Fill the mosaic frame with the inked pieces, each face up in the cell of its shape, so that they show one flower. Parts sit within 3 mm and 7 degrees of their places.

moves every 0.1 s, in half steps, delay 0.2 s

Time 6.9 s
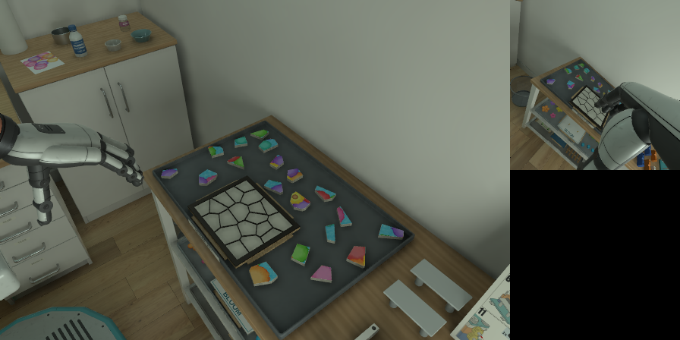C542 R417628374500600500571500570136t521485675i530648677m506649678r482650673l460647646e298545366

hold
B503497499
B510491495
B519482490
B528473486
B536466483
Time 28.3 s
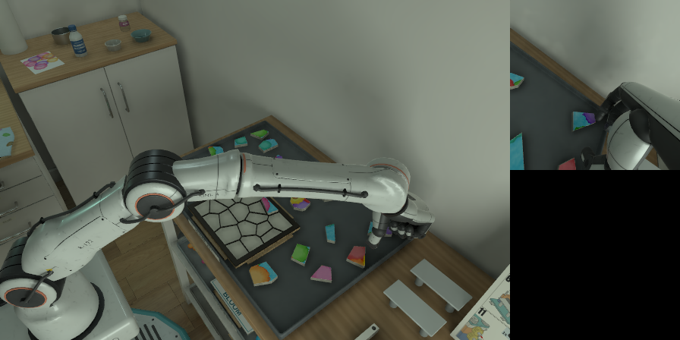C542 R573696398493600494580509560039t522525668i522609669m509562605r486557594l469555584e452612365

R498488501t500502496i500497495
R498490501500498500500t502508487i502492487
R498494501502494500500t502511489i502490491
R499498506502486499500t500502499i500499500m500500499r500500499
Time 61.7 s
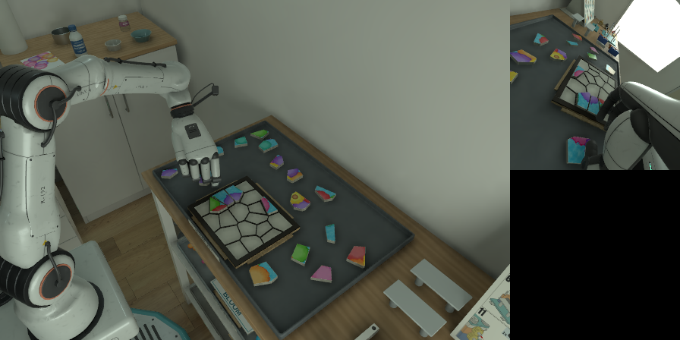C542 R458693454500600499557499418026t524533654i523600656m509562605r486557594l469556584e398586392

R494516515502476500500
R499512504
R500506498
hold
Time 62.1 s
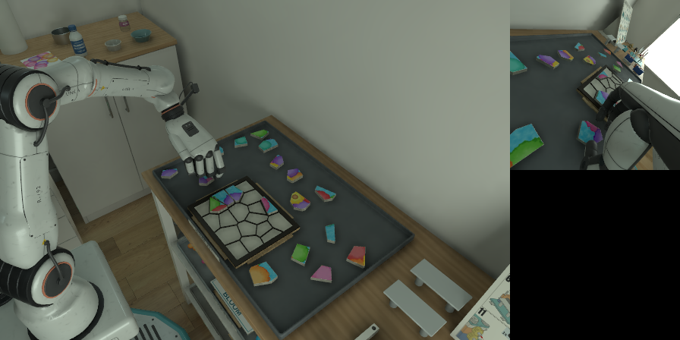C542 R456696459500600499573499432026t524533654i523600656m509562605r486557594l469556584e396586391

R500498498502500500500
hold
hold
hold
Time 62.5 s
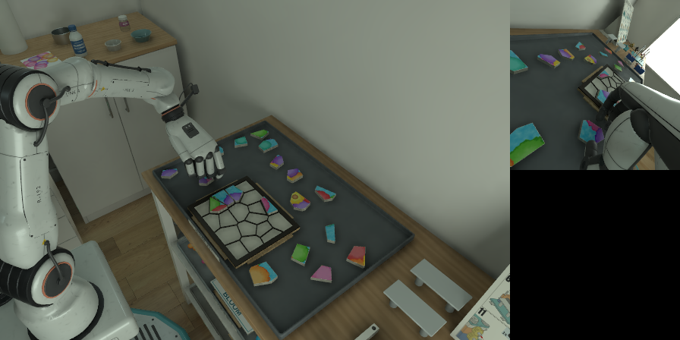C542 R457696459500600499573500432026t524533654i523600656m509562605r486557594l469556584e396586391

hold
R501498496
R503498497
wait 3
R499506496
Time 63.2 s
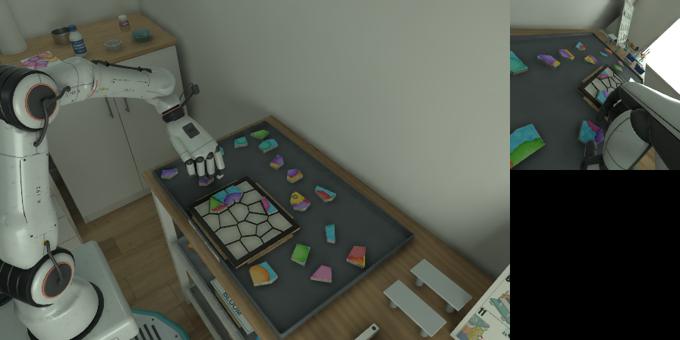C542 R457696459500600499573500432026t524533654i523600656m509562605r486557594l469556584e396586391

R499514496
R499516498
R500514498500498500500t500504500i500497500
R500510498t501506500i501495500
Ri501495500
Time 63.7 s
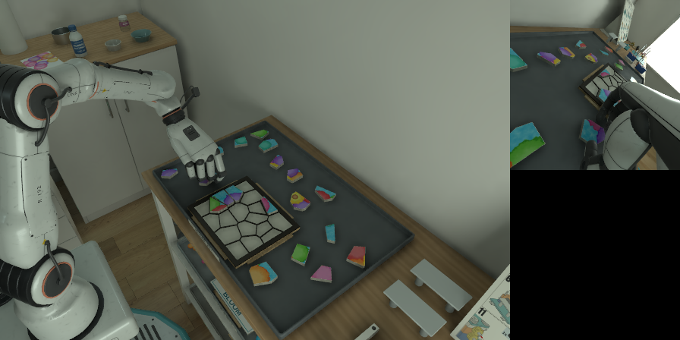C542 R457699459500600499573500432026t524533654i523600656m509562605r486557594l469556584e396586392

R499500498t500501500i500499500
Rt500503499i500497499m500500497r500501497l501500498
Rt500505498i501495498m500499495r500500496l501501496
Rr500500496
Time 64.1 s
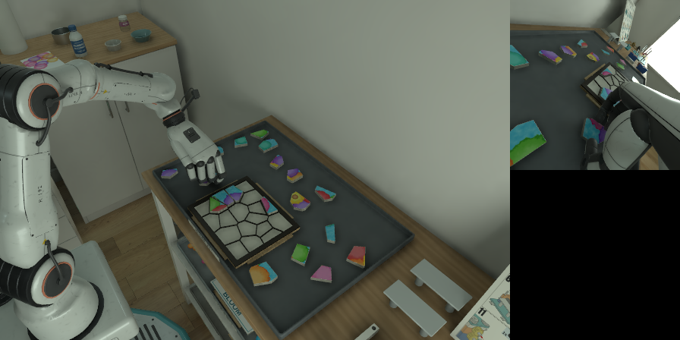C542 R457700459500600499574500433021t524537655i524597657m509562603r486557592l470556583e396586392

Rt500506498i501494498m500500495r500500496l501501496
Rm500500495r500500496l501501497
Rm500500496r500501496l501501497
R500498498m500500496r500501496l500501497
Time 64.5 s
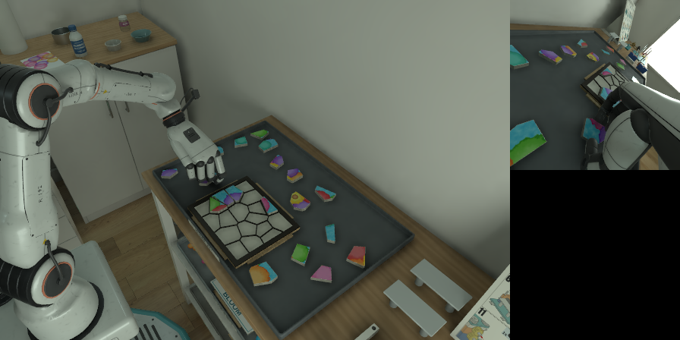C542 R457700459500600499574500433021t524537655i524597657m509561597r486557587l470557579e396586392

R500494498m500500496r499501496l500500497
R500488498m500500496r499501496l500501497
R501478496m500501497l500501497
R503470495
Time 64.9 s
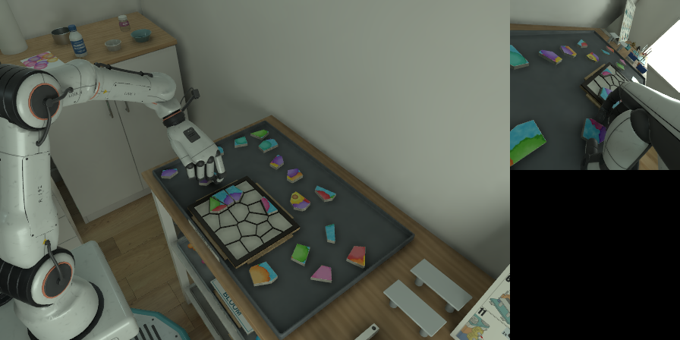C542 R457699459500600499574500433021t524537655i524597657m509561591r486558582l469559574e396586392

R510466492500504500500m500502498r500502498
R529472480500510500500
R552484465500516500500
R576492448500526500500
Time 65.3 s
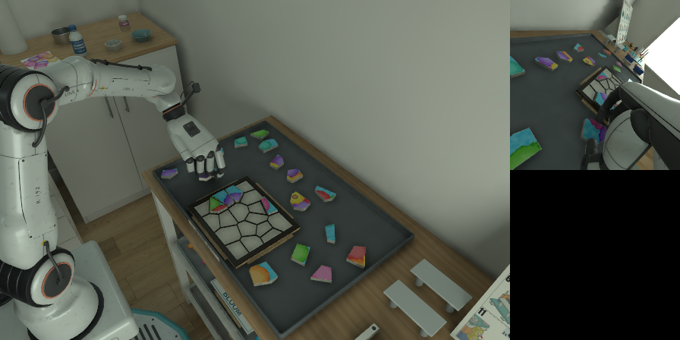C542 R460693457500600499571500430022t524537655i524597657m509564589r486560580l469559573e396585390

R593496438500532498500
R598498435500532498500
R596500434500530500500
R574504450500524500500
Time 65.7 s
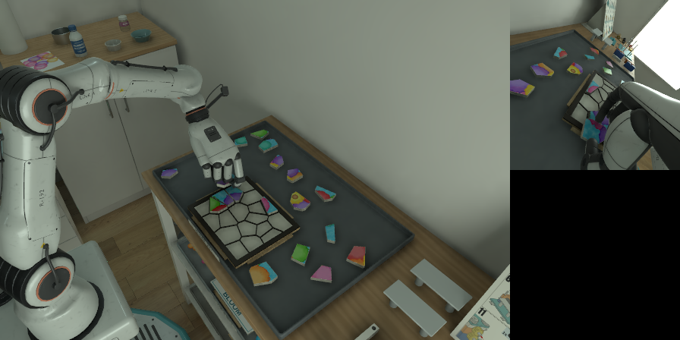C542 R481692443499600500552501415022t524537655i524597657m509564589r486560580l469559573e404587389

R552508465499518498500
R527508480499510498500
R510508492499504498500
R502502499
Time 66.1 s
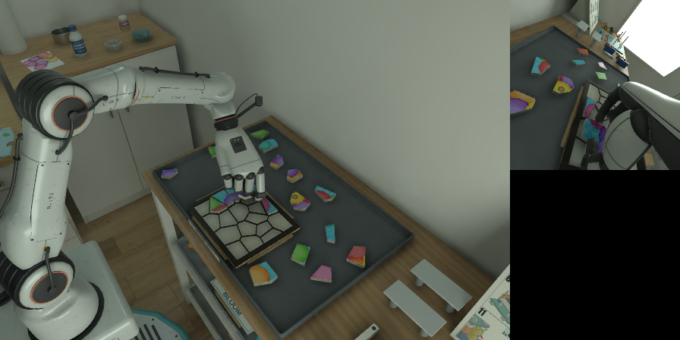C542 R491694436499600500542501409022t524537655i524597657m509564589r486560580l469559573e411590391

R500500500
hold
hold
hold
hold
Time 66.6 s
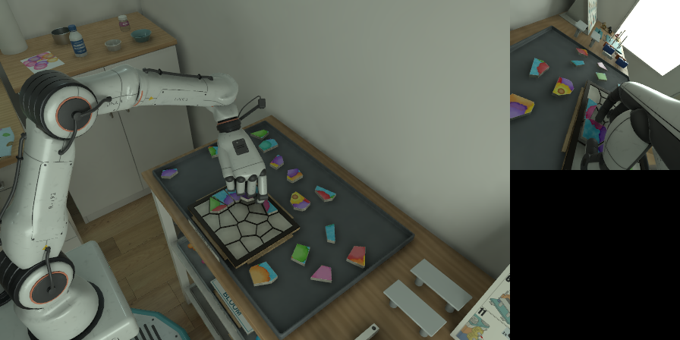C542 R491695436500600500542500409022t524537655i524597657m509564589r486560580l469559573e411590391

R497498497
hold
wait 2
R498502500501500496500
R498506500503500495500
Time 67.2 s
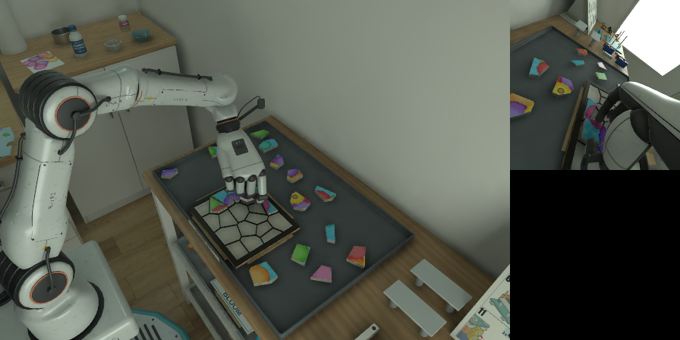C542 R491695436500600500542500409022t524537655i524597657m509564589r486560580l469559573e411590391

R499510498
R499510496500500498500
R499506498
R498504500t501505499i501495499r500501499
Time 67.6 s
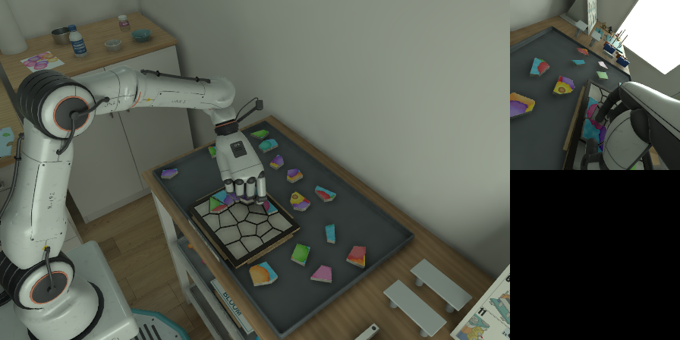C542 R491698436503600501542499409022t524537655i524597657m509564589r486560580l469559573e411590391

R500504498t500502500i500498500r500501500
Rt500499500i500501500r500499500
Rt500498500i500502500r500499500
R499500498
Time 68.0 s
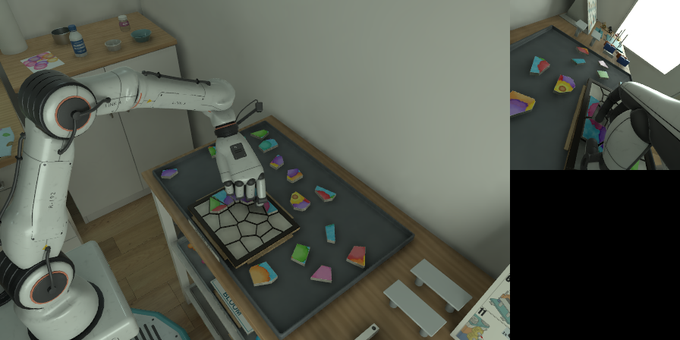C542 R491698436503600501542499409022t524537655i524596657m509564589r486560580l469559573e411590391

Rm500499504r500499502l500499502
Rm500498509r500496504l501496504
Rm500498510r500498508l501498507
Rm500500509l501499505
